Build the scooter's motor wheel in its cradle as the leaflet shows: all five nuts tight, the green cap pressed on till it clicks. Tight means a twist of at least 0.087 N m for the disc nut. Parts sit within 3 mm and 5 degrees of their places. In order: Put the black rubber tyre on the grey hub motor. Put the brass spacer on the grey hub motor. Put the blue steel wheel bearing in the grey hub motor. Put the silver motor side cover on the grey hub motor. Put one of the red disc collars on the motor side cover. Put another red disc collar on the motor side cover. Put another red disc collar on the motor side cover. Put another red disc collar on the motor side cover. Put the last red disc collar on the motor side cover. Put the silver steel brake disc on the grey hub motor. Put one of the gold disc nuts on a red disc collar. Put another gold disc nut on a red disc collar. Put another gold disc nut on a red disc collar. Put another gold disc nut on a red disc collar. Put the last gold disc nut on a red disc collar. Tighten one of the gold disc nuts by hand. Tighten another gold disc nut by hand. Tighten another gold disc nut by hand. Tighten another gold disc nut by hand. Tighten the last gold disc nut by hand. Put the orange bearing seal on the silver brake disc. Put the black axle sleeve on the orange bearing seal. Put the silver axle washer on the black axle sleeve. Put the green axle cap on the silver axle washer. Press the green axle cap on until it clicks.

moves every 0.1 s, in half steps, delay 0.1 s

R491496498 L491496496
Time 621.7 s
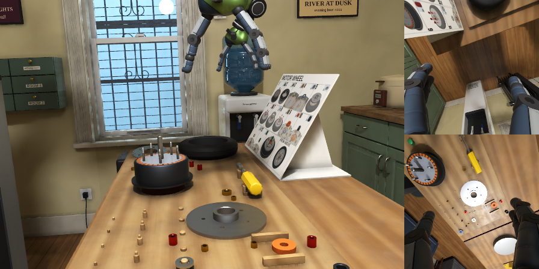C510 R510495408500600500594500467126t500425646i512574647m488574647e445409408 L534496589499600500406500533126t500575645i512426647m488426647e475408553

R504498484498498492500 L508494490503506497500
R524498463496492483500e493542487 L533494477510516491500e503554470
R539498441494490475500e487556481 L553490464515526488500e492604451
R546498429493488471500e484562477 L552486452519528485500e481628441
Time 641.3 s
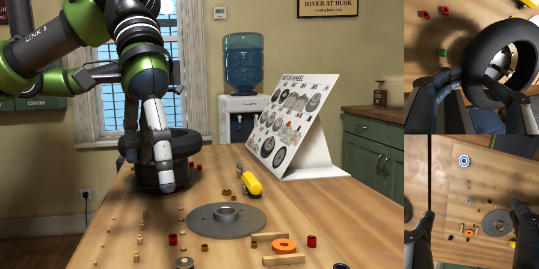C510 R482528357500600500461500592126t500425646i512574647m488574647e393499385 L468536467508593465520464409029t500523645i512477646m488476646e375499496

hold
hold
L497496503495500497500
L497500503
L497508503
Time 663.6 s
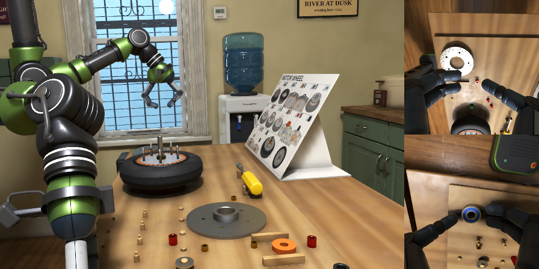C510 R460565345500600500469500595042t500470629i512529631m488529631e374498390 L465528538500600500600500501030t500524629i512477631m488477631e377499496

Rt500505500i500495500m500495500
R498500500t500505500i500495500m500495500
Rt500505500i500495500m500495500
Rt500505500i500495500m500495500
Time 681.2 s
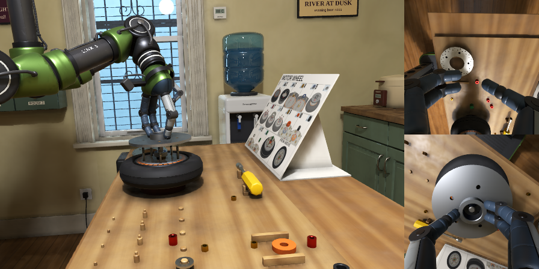C510 R474533446500600500435500576039t500472645i512529647m488528647e402497401 L465528539500600500600500501030t500524629i512477631m488477631e377499496

R498498499
Rt500515496i500486496
hold
R498500499
R497506497502498501500
R497510497
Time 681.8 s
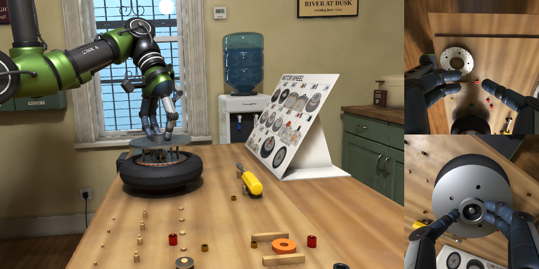C510 R474533446500600500435500576039t500472645i512529647m488528646e402497401 L465528539500600500600500501030t500524629i512477631m488477631e377499496

R497512497
R497510497500498502500
R498510499
R500508498
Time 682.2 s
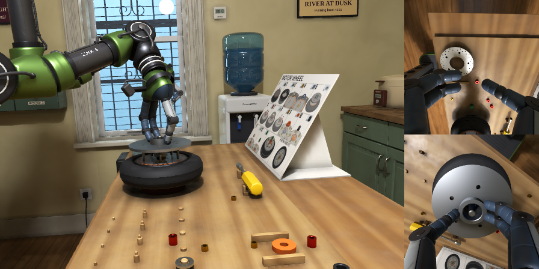C510 R473536446499600501434499575039t500472645i512529647m488528646e401497400 L465528539500600500600500501030t500524629i512477631m488477631e377499496

hold
hold
hold
R498508499
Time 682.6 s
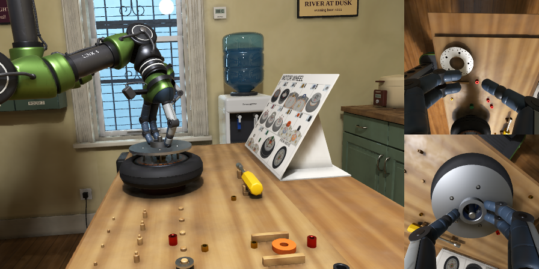C510 R474537446499600500434499575039t500472645i512529647m488528646e401497400 L465528539500600500600500501030t500524629i512477631m488477631e377499496

R498520499
R498530499
R498530499
R498524499
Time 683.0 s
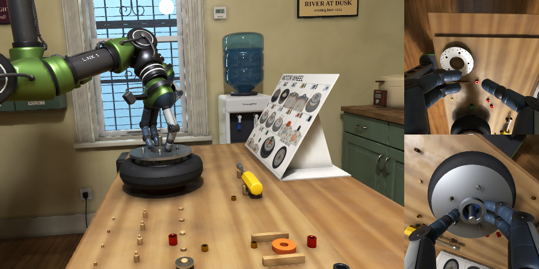C510 R474541446499600500434499575039t500472645i512529647m488528646e401497400 L465528539500600500600500501030t500524629i512477631m488477631e377499496

R498516499
R498508499
hold
hold
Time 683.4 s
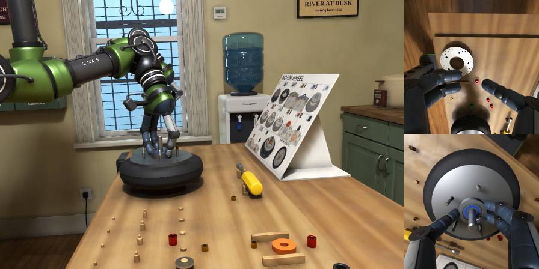C510 R473543446499600501434499575041t500471645i512529647m488528646e401497399 L465528539500600500600500501030t500524629i512477631m488477631e377499496

R498500499t500511497i500489497m500490497
Rt500504499i500496499m500497499
Rt500499500i500501500m500501500
R500500498t500498500i500502500m500502500
Rt500497500i500503500m500503500
Rt500496500i500504500m500504500
Ri500504500
Rt500497500
R498496499i500503500
R498480499t500498500i500501500
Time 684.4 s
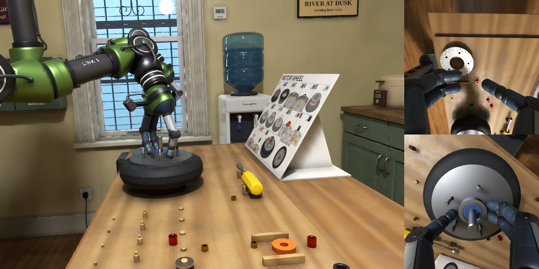C510 R474543446499600500434499575051t500466645i512534647m488533646e401497399 L465528539500600500600500501030t500524629i512477631m488477631e377499496

R498456499t500499500
R499424496i500499500m500501500
R501406487500496500500
R507424453500490500500
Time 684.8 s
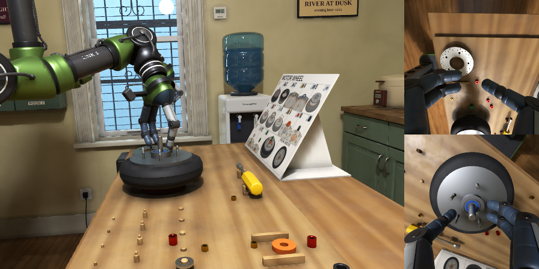C510 R474534446499600501434499575052t500465645i512534647m488533646e402497400 L465528539500600500600500501030t500524629i512477631m488477631e377499496

R511460415500482502500t500500501
R516498383500476502500
R519518371502474501500
R520528367502472500500
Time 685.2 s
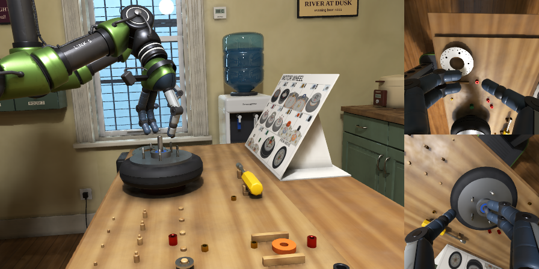C510 R476530430497600501425497566052t500465646i512534647m488534646e397499393 L465528539500600500600500501030t500524629i512477631m488477631e377499496

R520534369500472500500
R521538371500472500500
R519542373500474500500
R520544375502474500500
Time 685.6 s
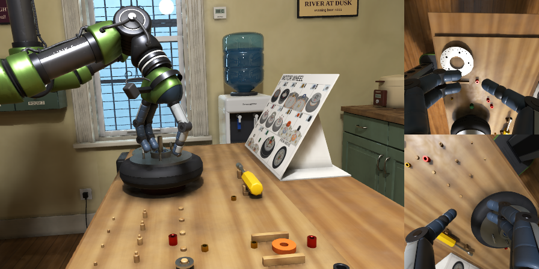C510 R480536409496600502416496554052t500465646i512534647m488534646e389499387 L465528539500600500600500501030t500524629i512477631m488477631e377499496

R520546375502474500500
R520550377500472500500
R520552382500474500500
R515552397500476498500
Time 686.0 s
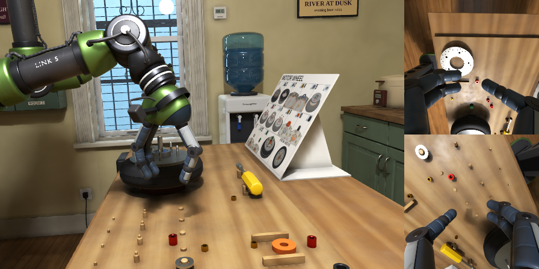C510 R483544389495600502409495540052t500465646i512534647m488534646e385499386 L465528538500600500600500501030t500524629i512477631m488477631e377499496

R512546417500482498500
R506540443500486498500
R503532464500490500500
R501520481
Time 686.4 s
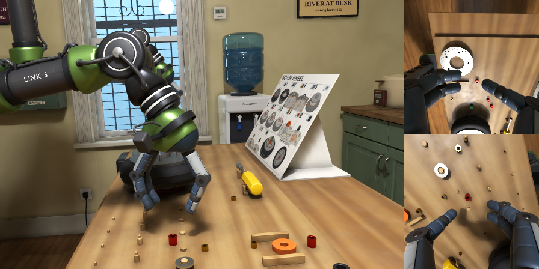C510 R485551378495600502405495532052t500465646i512534647m488534646e385499386 L465528538500600500600500501030t500524629i512477631m488477631e377499496

hold
hold
hold
hold
R499518496t500509500i500492500m500492500
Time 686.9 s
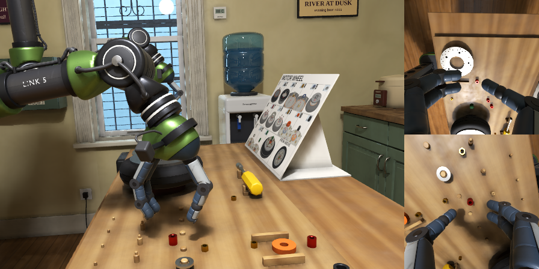C510 R485552377495600502405495531052t500465646i512534647m488534646e385499386 L465528538500600500600500501030t500524629i512477631m488477631e377499496

R503538495500500498500t500512500i500488500m500488500
R502548493t500513500i500488500m500488500
R503546495t500504499i500497500m500498500
R500536498t500514495i500490497m500490497
